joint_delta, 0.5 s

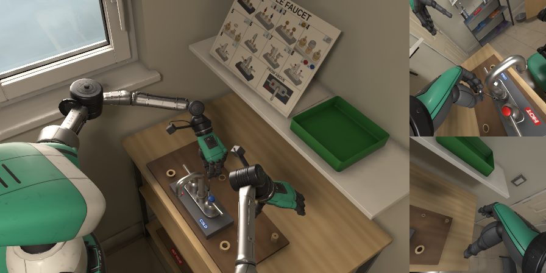R joints 101 17 -87 84 -118 82 -112, 570 27 327, 0 0 -100, 100 0 0, 96, tips 15 -12 123, 21 106 124, 4 106 125, -13 107 122, -28 104 102. L joints 89 70 -96 87 128 -62 -72, 484 302 185, 0 -7 -100, -25 97 -7, 7, tips 15 -35 124, 24 -59 126, 6 -56 125, -10 -42 59, -22 -40 54. Torso joints 305. Base. Camera 195 -479 1237, 22 65 -73, 95 -31 2

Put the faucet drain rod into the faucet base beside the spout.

L485496499494502510488493t501493498i499504499m501501499r500500500l500500501 B500500500
